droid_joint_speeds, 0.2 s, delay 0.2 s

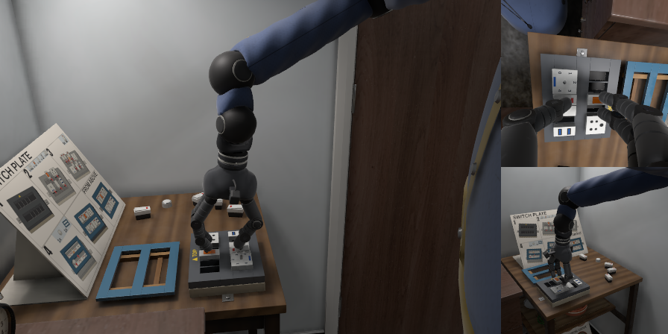R joints 78 57 -105 120 -63 -23 116, 606 -292 80, 13 7 -99, 84 53 14, 45, tips 0 -34 175, 15 34 178, -15 34 178. Torso joints 833. Base. Camera 194 372 567, 42 -82 -38, -89 -45 -3

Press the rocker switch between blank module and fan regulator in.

[0.03, 0.00, -0.06, -0.01, 0.07, 0.00, -0.03, 0.67, 0.000, -0.006, 0.001, 0.000, 0.000, 0.000, 0.000, 0.000, 0.000, 0.000, 0.000, 0.000, 0.00]
